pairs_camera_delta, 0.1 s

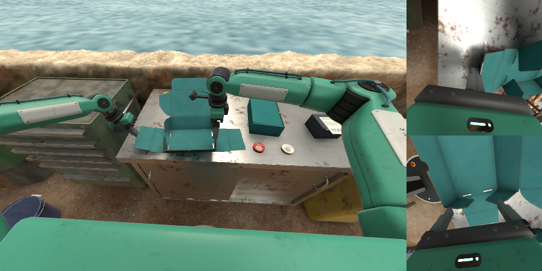R 51 -41 601, -1 65 76, 1 -76 65, 107. L -324 0 673, 38 60 70, 92 -25 -29, 0. Base. Head 3 49. Camera 1437, 0 -66 -75

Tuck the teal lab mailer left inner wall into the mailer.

R: position x=+2 y=-4 z=+8 rotation rx=+0.4 ry=-0.6 rz=-1.5 | L: position x=+0 y=+0 z=+0 | base forward=+0 left=+0 turn_left=+0.0
